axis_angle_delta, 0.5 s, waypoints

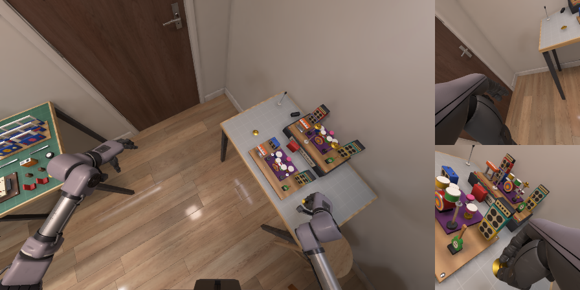R 248 -416 904, 1 0 -100, 76 -65 0, 6, tips 14 33 125, 21 54 126, 5 54 125, -12 41 57, -27 39 53. L 419 392 1030, 0 0 -100, -93 37 0, 96, tips 15 12 123, 26 -105 124, 5 -106 125, -16 -106 122, -40 -102 103. Base. Head 0 69. Camera 216 0 1707, 36 0 -93, 0 -100 0

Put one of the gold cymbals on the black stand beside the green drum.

right position: 9.5 5.5 4.6; rotation: -0.10 0.61 0.78 0.1; gripper: 0.0; thumb: 0.2 1.1 -0.3; index: -0.1 -0.8 -0.3; middle: 0.0 -0.4 -0.1; ring: 0.0 0.1 -0.1; little: 0.0 0.0 -0.1
left position: 0.0 0.0 0.0; rotation: 0.41 -0.69 -0.59 0.8; thumb: 0.0 0.0 0.0; index: 0.0 0.0 0.0; middle: 0.0 0.0 0.0
base: 0.0 0.0 0.0
